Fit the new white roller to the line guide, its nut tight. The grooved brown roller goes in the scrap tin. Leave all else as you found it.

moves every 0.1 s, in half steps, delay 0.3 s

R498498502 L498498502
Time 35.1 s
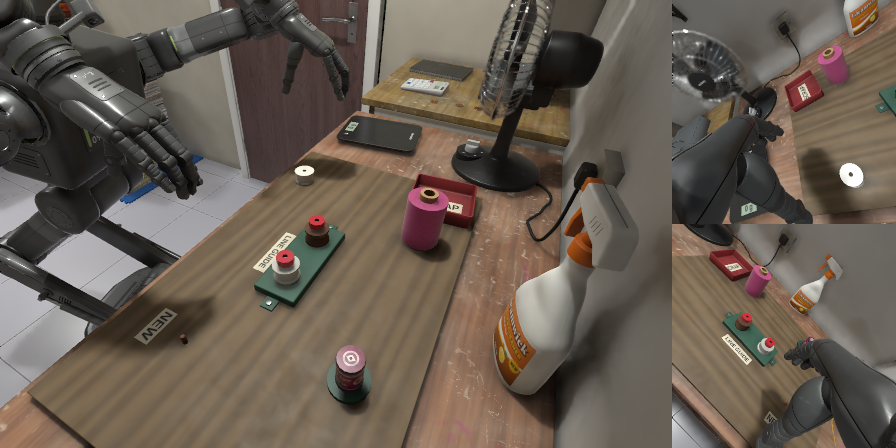C541 R443560346500600500598500480096t515488623i521606624m504606625r487607622l472604602e349515312 L490560428500600500402500520096t515512623i521394624m504394625r487393622l472396602e452540506

hold
R496496496500502500500
R493494489500504498500
R488492479502506498500
R485490472502508498500e477514493
R482490464502512496500e471516493
R477492460504514496500e468526488
R473494457505514495500e466534486
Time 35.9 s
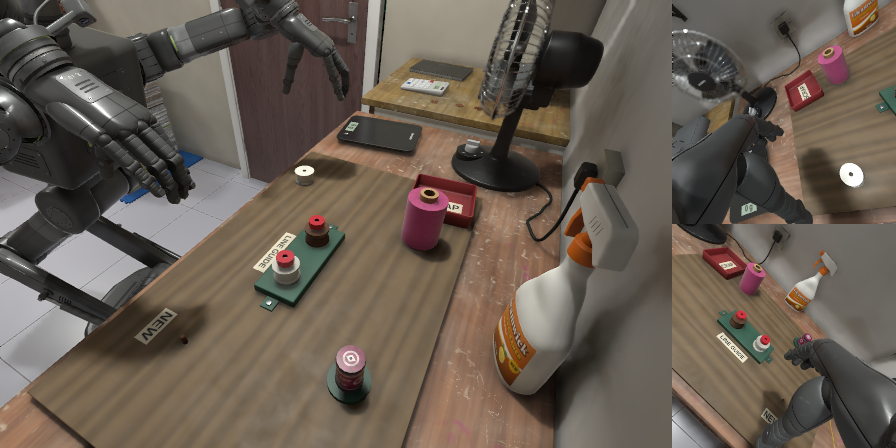C541 R441559342501600501597499477096t515488623i521606624m504606625r487607622l472604602e347517310 L490560428500600500402500520096t515512623i521394624m504394625r487393622l472396602e452540506

R473496455506514497500e466538484
R471498455506514497500e470544483
R471502455508514497500e470552481
R471508461510512497500e474558481
R474514467510510497500e482562482
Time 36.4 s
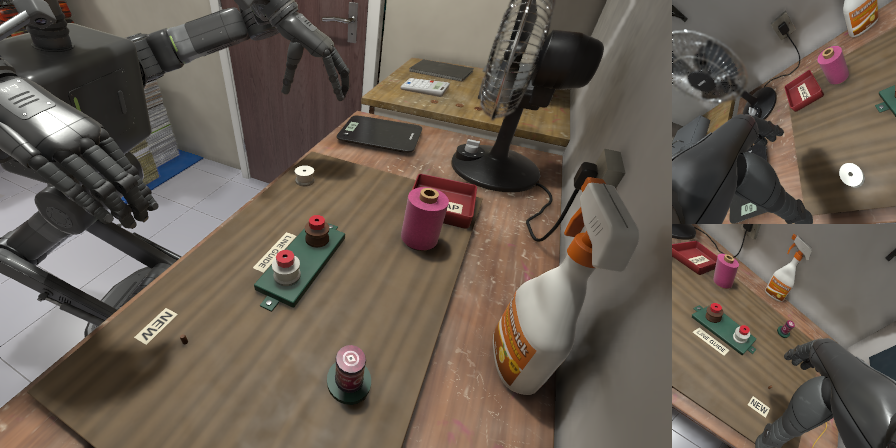C541 R435558330505600506593497464096t515488623i521606624m504606625r487607622l472604602e338525307 L490560428500600500402500520096t515512623i521394624m504394625r487393622l472396602e452541506

R479518474512510499500
R496498498500500500500 L496496498
hold
hold
hold
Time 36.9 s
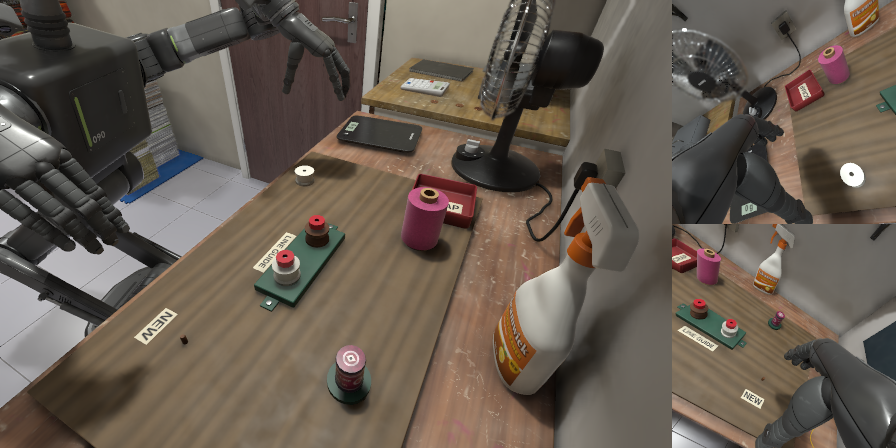C541 R431559324508599510591497458096t515488623i521606624m504606625r487607622l472604602e334535303 L491560429500600500402500520096t515512623i521394624m504394625r487393622l472396602e452540506

hold
B502501499
B509505492
B521512480
B534519468
B544524460
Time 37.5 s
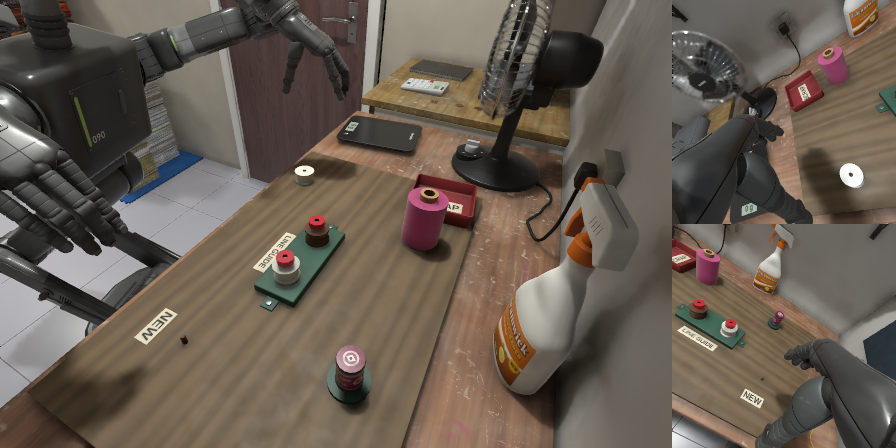C541 R431559324508599511591497458096t515488623i521606624m504606625r487607622l472604602e334536303 L491560428500600500402500520096t515512623i521394624m504394625r487393622l472396602e452540506

R511500505 B550527455
B552528452
B549526455
B542522460
B533518469
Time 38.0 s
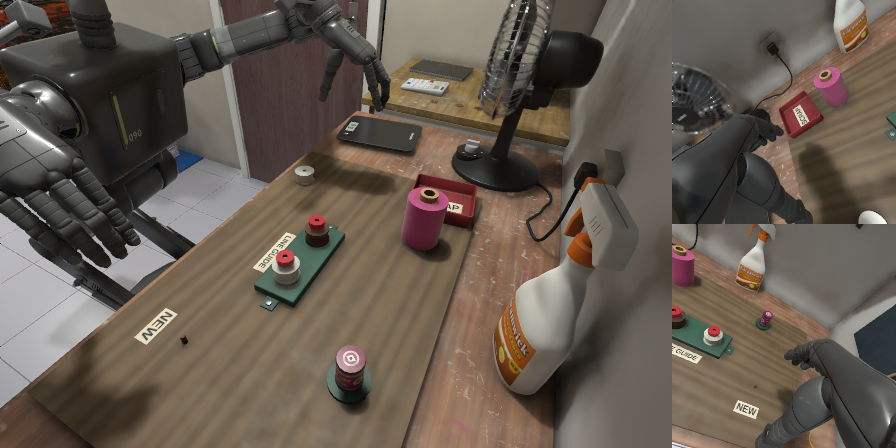C541 R439559320509599509584497446096t515488623i521606624m504606625r487607622l472604602e338535312 L513560416500600500406500533096t515512623i521394624m504394625r487393622l472396602e481541499

B520511481
B508504493
hold
hold
hold
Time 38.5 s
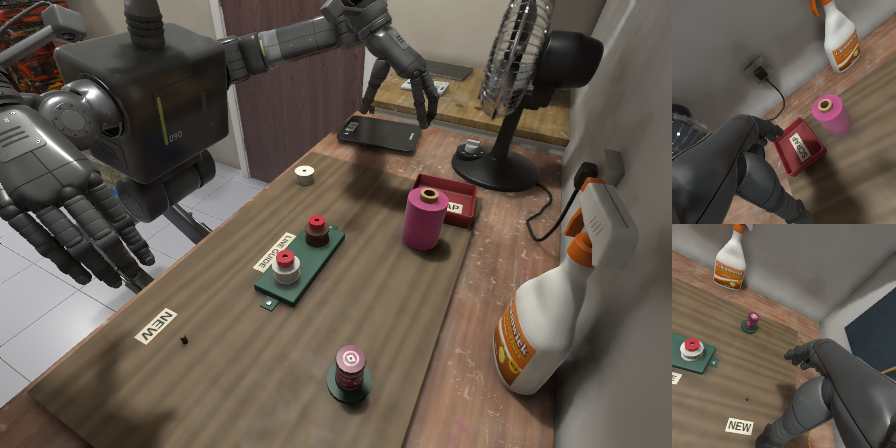C541 R445559316510599508577498436096t515488623i521606624m504606625r487607622l472604602e344536321 L529561402499600500410499544096t515512623i521394624m504394625r487393622l472396602e510540487

L506504501
hold
hold
hold
hold
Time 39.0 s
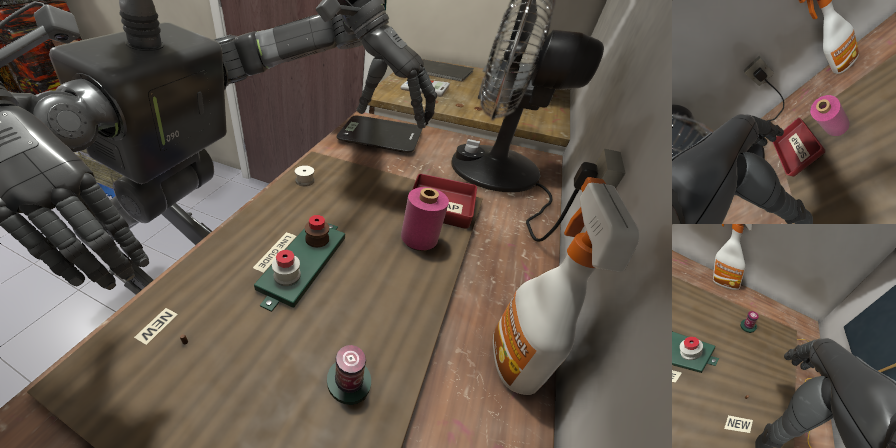C541 R444559316510599508577498436096t515488623i521606624m504606625r487607622l472604602e344535321 L528560402500600500410500544096t515512623i521394624m504394625r487393622l472396602e511540487

hold
hold
R498498502
R496500498502500498500
R495504495504500498500
R493508491506500497500e495528493
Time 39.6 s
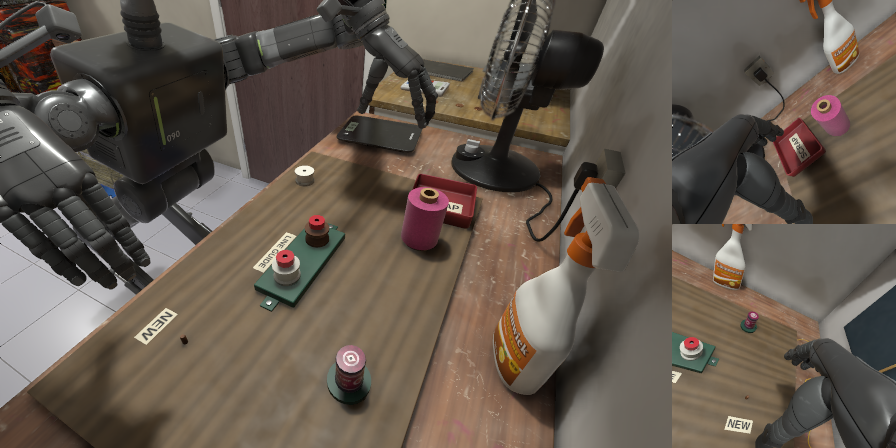C541 R444559316510599508577497436096t515488623i521606624m504606625r487607622l472604602e344535321 L528560402500600500410500544096t515512623i521394624m504394625r487393622l472396602e511540487

R493510491505498495500e495534493
R497514490507496495500e499544488
R501518492507494495500e508554483
R506520497507492495500e514556482
R514522502507488495500e524560479
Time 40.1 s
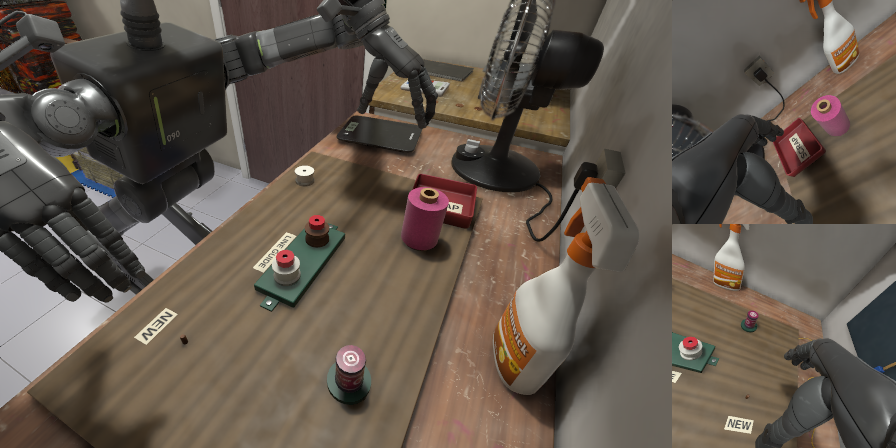C541 R443562313513598513578498437096t515488623i521606624m504606625r487607622l472604602e343542319 L528560402500600500410500544096t515512623i521394624m504394625r487393622l472396602e511540487

R523522509508484497500e533560476
R534520518508480497500e545558475
R543520527504478498500e555550473
R548514535500476498500e566540478
R555504544496472498500e576534477
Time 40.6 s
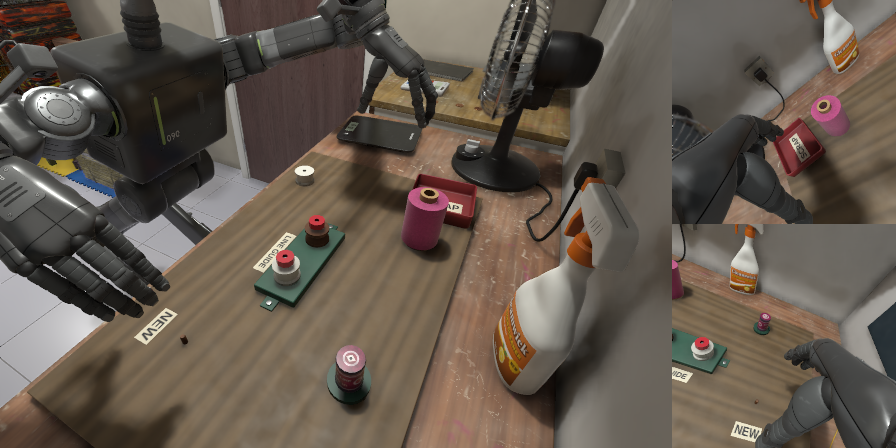C541 R447568314515596522584499446096t515488623i521606624m504606625r487607622l472604602e348558314 L528560402500600500410500544096t515512623i521394624m504394625r487393622l472396602e511540487

R558498550494470501500e580518481
R557494554490470501500e581506485
R553488554486470502500e575496489
R547486555484472502500e574486493
R542482553482474502500e572478498
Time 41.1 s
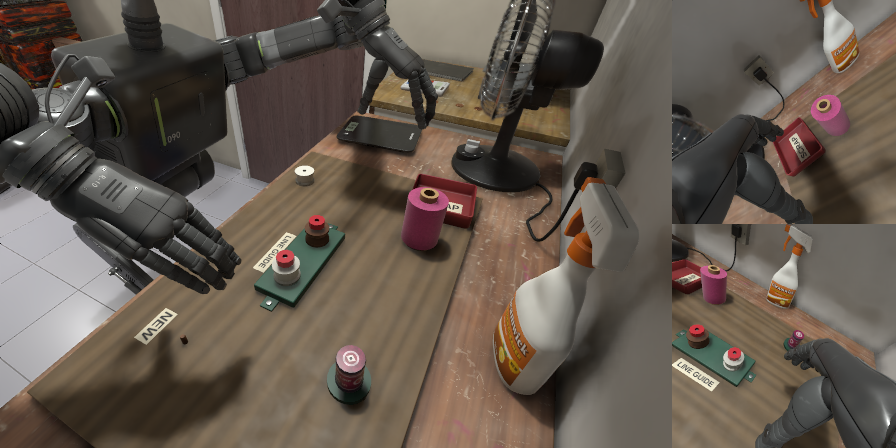C541 R461571324509597524595499469096t515488623i521606624m504606625r487607622l472604602e367568308 L528560402500600500410500544096t515512623i521394624m504394625r487393622l472396602e511541487

R538482548482476502500e564474501
R531484543484480504500e553474502
R522484536484484502500e545474505
R518484530486488502500e535476504
R511490523490492501500e523482503
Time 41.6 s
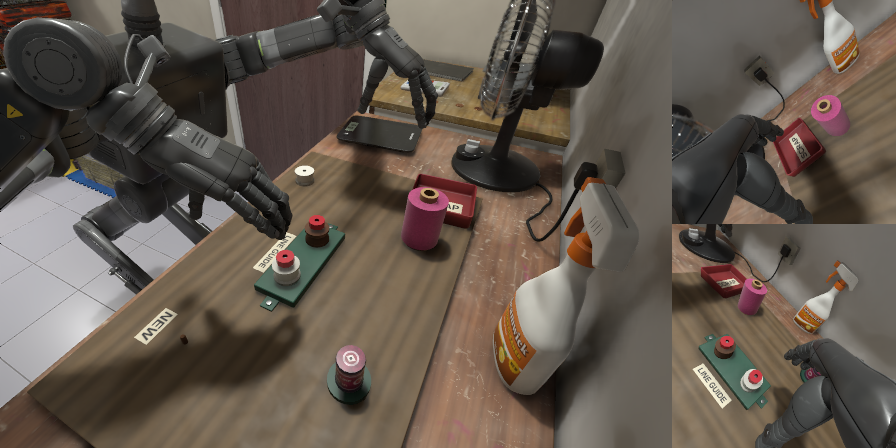C541 R473567337502600510600499494096t515488623i521606624m504606625r487607622l472604602e387564306 L528560402500600500410500544096t515512623i521394624m504394625r487393622l472396602e511540487

R506492515494494501500
hold
hold
R500498502
hold
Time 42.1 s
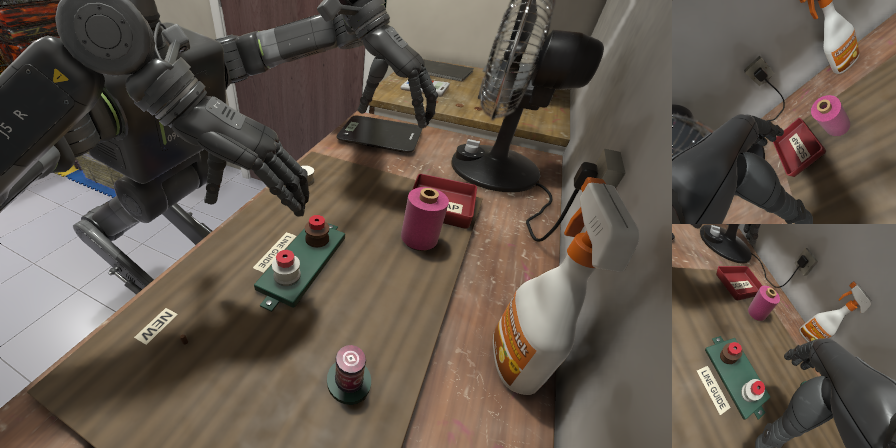C541 R477565342500600500600500503096t515488623i521606624m504606625r487607622l472604602e395558307 L528560402500600500410500544096t515512623i521394624m504394625r487393622l472396602e511540487

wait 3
R496496504
hold
R498496504
hold
hold
